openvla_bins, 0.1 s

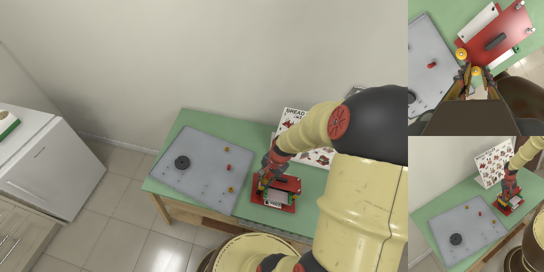R 285 203 865, 2 62 79, 63 60 -49, 25. Base. Camera 974, 0 -62 -79

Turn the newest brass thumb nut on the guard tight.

128 128 128 128 152 158 0 128 128 128
